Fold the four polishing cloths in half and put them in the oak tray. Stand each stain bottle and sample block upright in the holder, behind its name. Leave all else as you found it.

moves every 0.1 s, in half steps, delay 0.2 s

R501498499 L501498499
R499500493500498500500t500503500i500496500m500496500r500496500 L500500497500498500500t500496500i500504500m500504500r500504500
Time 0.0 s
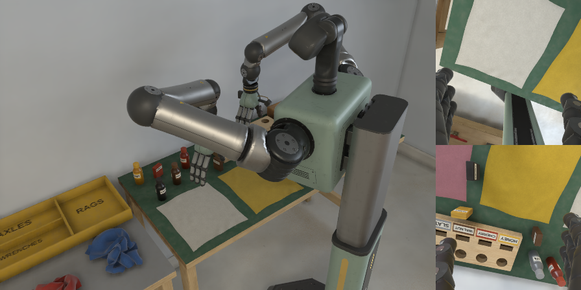C534 R526708597500600501442501418126t500425645i523574647m500574647r477574647e588612627 L485709522501600500558500582126t500576645i523426647m500426647r477426647e455610459

R494504486500492500500t500507500i500493500m500493500r500493500 L496504496500492500500t500493500i500507500m500507500r500507500
R488510476500486500500t500510500i500490500m500490500r500490500 L490510496500486500500t500490500i500510500m500510500r500510500
R482514467500482500500t500510500i500490500m500490500r500490500 L484514496500482500500t500489500i500510500m500510500r500510500
R475518457500476500500t500509499i500490499m500490499r500490499 L479518493500476500500t500491500i500511500m500511500r500511500
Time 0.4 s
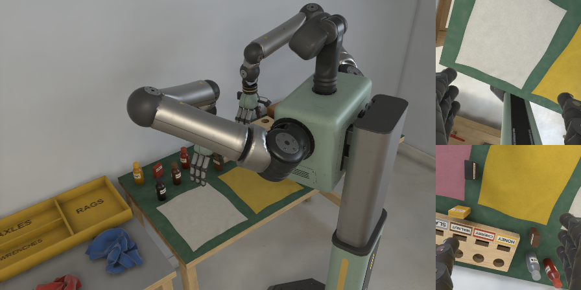C534 R525709596500600500446501416121t500429645i523568647m500568647r477568647e587612627 L484709522501600500554500584121t500571645i523432647m500432647r477432647e455611459

R468522447500470500500t500507499i500490499m500490499r500490499 L475522491501470501500t500492500i500511500m500511500r500511500
R467524443500466500500t500506500i500490500m500490500r500490500 L473524493501466501500t500494500i500511500m500511500r500511500
R467524443499466501500t500506500i500489500m500489500r500489500e435502474 L473524493500466500500t500494500i500511500m500511500r500511500
R468524445500468503500t500508500i500489500m500489500r500489500 L475524491500466500500t500493500i500511500m500511500r500511500
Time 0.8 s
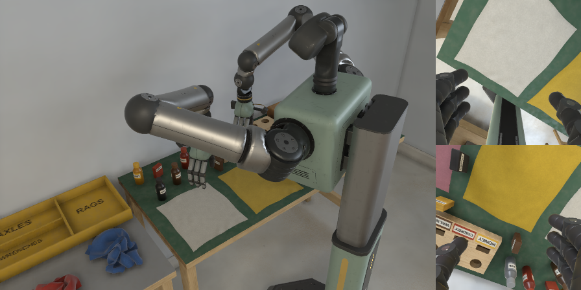C534 R518713586501600501464501407098t500440645i523555646m500555646r477555646e576613624 L479714521500600500537500593097t500560646i523445647m500445647r477445647e453614457

R468524445500466503500t500509500i500488500m500488500r500488500 L475524491501466501500t500492499i500511500m500511500r500511500
R467524443499466501500t500509500i500488500m500488500r500488500 L476522493501466501500t500491499i500511500m500511500r500511500
R467524443499466501500t500509500i500495500m500495500r500495500 L475524494500466500500t500491500i500505500m500505500r500505500
R468524445500466500500t500510500i500495500m500495500r500495500 L473524493500466500500t500490500i500505500m500505500r500505500e496516496
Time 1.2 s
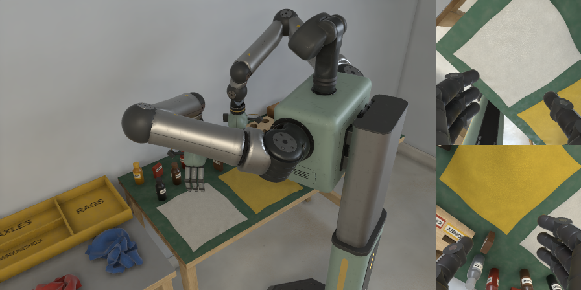C534 R511719575500600501489501401077t500447645i523542647m500542647r477542647e562614618 L473720519500600500512500599077t500553645i523458647m500458647r477458647e451619455

R468526445500466500500t500510500 L473524493500466500500t500490500
R468526445499466501500t500510500e445514458 L475522494501466501500t500490500
R468524445499466501500t500503500i500496500m500496500r500496500e448512456 L475524494499466501500t500497499i500504499m500504499r500504499
R467524446500468503500t500515498i500491499m500491499r500491499e448514450 L475522494499468501500t500486497i500510498m500510498r500510498
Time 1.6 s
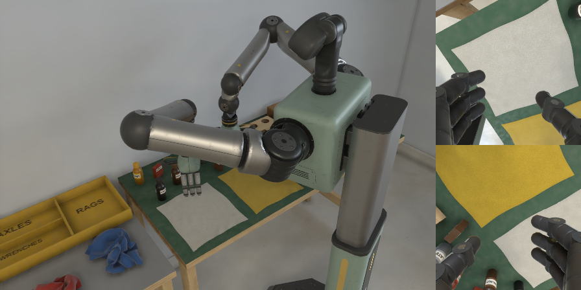C534 R503725562501600500515500401061t500458645i523536647m500536647r477536647e548617610 L467725518501600500485500599061t500542645i523464647m500464647r477464647e450623453

R467526446500466503500t500502500i500501500m500501500r500501500 L475524494501468501500t500498500i500501500m500501500r500501500
R469526449499468501500t500501500i500502500m500502500r500502500 L475526494501468501500i500497501m500497501r500497501
R471526447500468500500t500497500 L475526494500468500500t500503501i500495501m500495501r500495501
R475534454501472501500i500502500m500502500r500502500 L482534496500472500500
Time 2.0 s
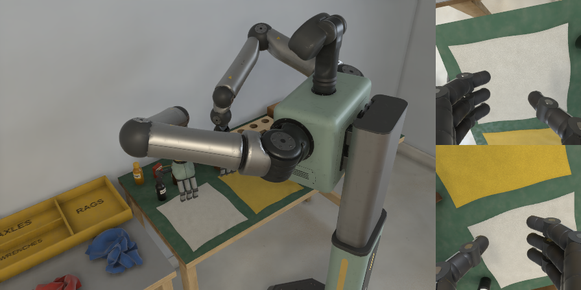C534 R495731551500600500539500408049t500466645i523532646m500532646r477532646e537620600 L460731517500600500461500592048t500534644i523469646m500469646r477469646e449627451

R478544463500478503500 L484544496500476500500
R486558474499484501500 L490556498499482501500
R494568486499490501500 L494566500500490503500e496536521
R500568494 L499568501501496501500
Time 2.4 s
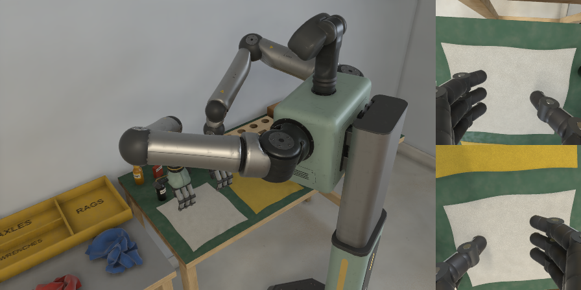C534 R489740541500600500556500417054t500463645i523535646m500535646r477535646e528625590 L456740516501600500443501582054t500536645i523465647m500465647r477465647e448633450

R501558499 L501558499
R503544500e490528487 L504544499
R504528499e494518491 L503528500
R503514500 L503514500
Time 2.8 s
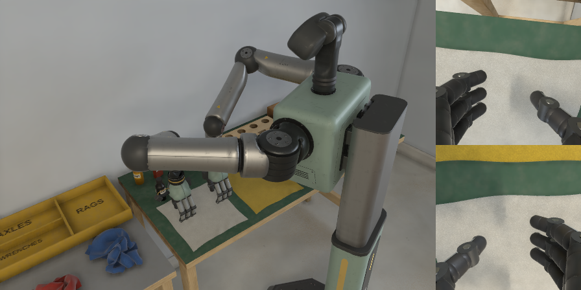C534 R488754540500600500559500419054t500463645i523535646m500535646r477535646e524636587 L455754516500600500441500580054t500536645i523465647m500465647r477465647e447641454

R503504500500498500500
hold
hold
hold
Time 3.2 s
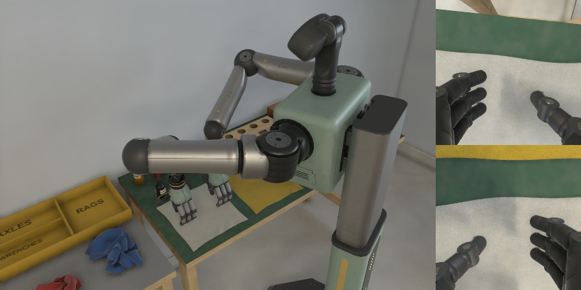C534 R488757540500600500560500420054t500463645i523535646m500535646r477535646e523638585 L455757516500600500441500581054t500536645i523465647m500465647r477465647e447644454

hold
R504498501 L504496501
R506496500
L504496501
R503498500
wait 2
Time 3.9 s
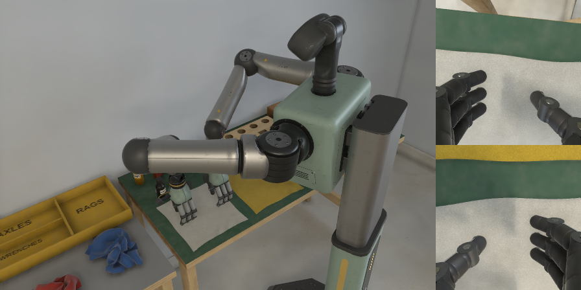C534 R488757540500600500559500420054t500463645i523535646m500535646r477535646e523638586 L455757516500600500441500581054t500536645i523465647m500465647r477465647e447644454

R503504500 L503502500
R503510500 L503508500
R501516501 L503516500
R501520501 L503522500
R503522503 L503522500
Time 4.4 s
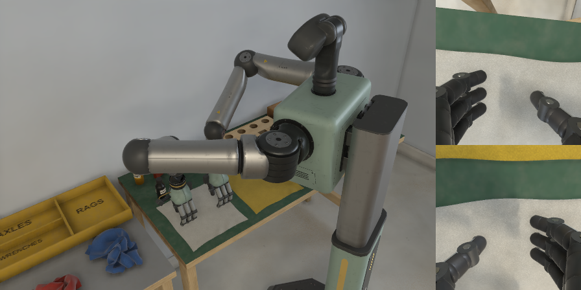C534 R488758540500600500560500420054t500463645i523535646m500535646r477535646e523639585 L455758516500600500441500581054t500536645i523465647m500465647r477465647e447644455

R503524503 L501522501
R503520503 L503520500
R501514501 L503514500
R501514501500502500500 L503510500
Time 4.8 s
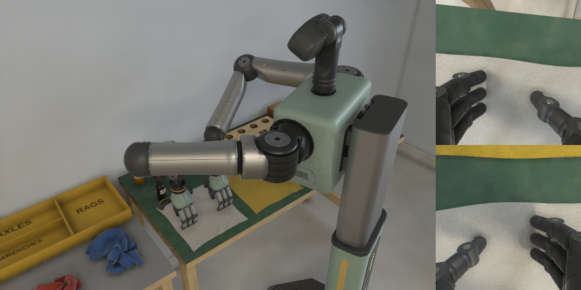C534 R488763540500600500560500420054t500463645i523535646m500535646r477535646e523643585 L455764516500600500441500581054t500536645i523465647m500465647r477465647e447647456

R501510501
R501506501i500500501
R501504501m500500501 L501506501
Rt500500501 L500504500
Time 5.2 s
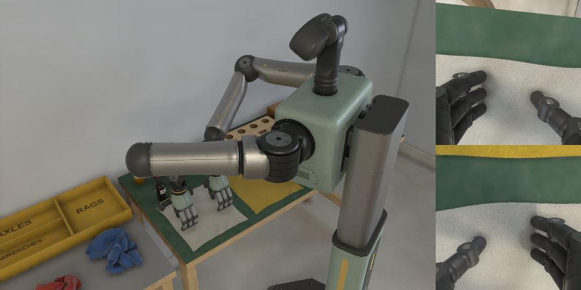C534 R488763540500600500559500420054t500463645i523535646m500535646r477535646e523643585 L455764516500600500441500581053t500536645i523465646m500465646r477465646e447649457

L501502499
R503502500
hold
hold
Rt500502500i500498500m500498500r500498500 Lt500498500i500502500m500502500r500502500
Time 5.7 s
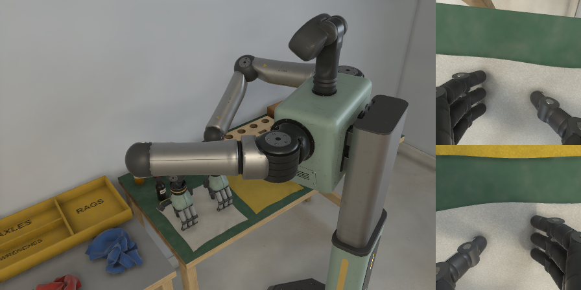C534 R488763540501600500559500419054t500464645i523535647m500535647r477535646e523643585 L455764516500600500441501581054t500536645i523465646m500465646r477465646e447649457

Rt500505500i500495500m500495500r500495500 L503502500499500501500t500495500i500505500m500505500r500505500
L501502501497500500500
Rt500506500i500495500m500495500r500495500 Lt500495500i500505500m500505500r500505500
Ri500495500m500494500r500495500 Lt500495500i500505500m500505500r500505500
Rt500501500i500495500r500495500 L503504497t500495500i500505500m500505500r500505500
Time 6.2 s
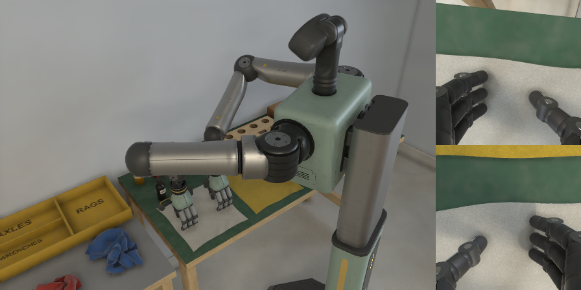C534 R488763540500600500559500419052t500465645i523534647m500533647r477532646e523643585 L455764516501600499441501581049t500534645i523468646m500467647r477467647e447649458

R503504500499500501500i500495500m500494500r500495500 Lt500495500i500505500m500505500r500505500
Ri500495499m500494499r500495500 Lt500495500i500505500m500505500
Ri500495499m500494499r500495500 L503502500t500494500i500505500m500505500r500505500
R500502503i500495500m500494499r500495500 Li500505500m500505500r500505500
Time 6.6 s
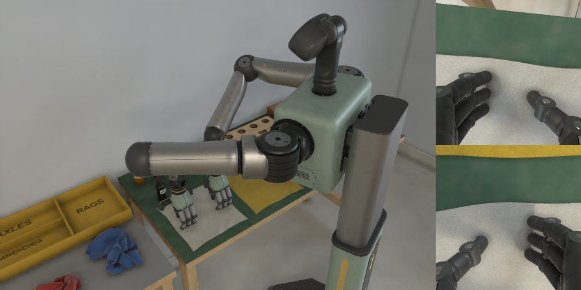C534 R488763540500600500559500419048t500465645i523531647m500531647r477526646e523643585 L455764516501600499441501581043t500532645i523472647m500472647r477470647e447649457

R501502501i500495500m500495500r500496500 L503504500t500494500i500505500m500505500r500505500
Rm500496500r500495500 Lt500494500i500505500m500505500r500506500
R501504501i500495500m500496500r500496500 Lt500493500i500505500m500505500
Ri500495500m500496500r500496500 Lt500493499i500505500m500505500r500501499
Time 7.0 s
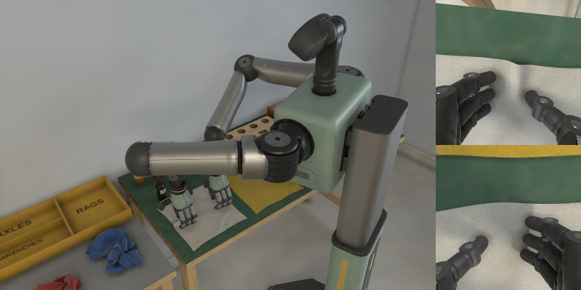C534 R488763540500600500559500419042t500466645i523529647m500525646r477521646e523643585 L455764516500600499441501581034t500529646i523477647m500477647r477471647e447648458

Rm500496500r500495500 L501504499t500493499i500505500m500505500
Ri500499499m500496500 Lt500493499i500505500m500505500
R501502501m500496500r500495500 Li500505500m500505500
Ri500499500m500496500r500495500 Lt500494500i500506500m500506500
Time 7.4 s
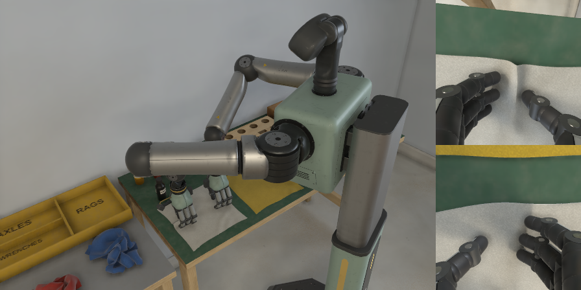C534 R488763540500600500559500419037t500465645i523528647m500520646r477516646e523643585 L455764516500600499441501581025t500525646i523483647m500483647r477472647e447649457

Ri500500501m500496500r500495500 Lt500494500i500506500m500506500
R501504501m500496500r500495500 Lt500494500i500506500m500506500
Rm500496500r500495500 Lt500494499i500507499m500507499
Rm500496500r500495500 L500502503t500494499i500508499m500502499
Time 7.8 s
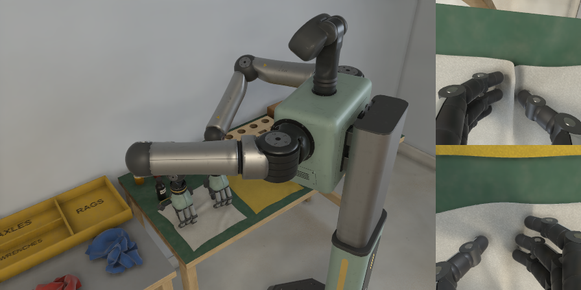C534 R488763540500600500559500419032t500466645i523528647m500515646r477510647e523643585 L455764516501600498441502580016t500519645i523486647m500486647r477472646e447648458

Rm500496500r500495500 Lt500494500i500502499
Rm500495500r500495500 Lt500495500
Rm500495500r500495500 L501502501t500495500
R503504500m500495500 Lt500495500
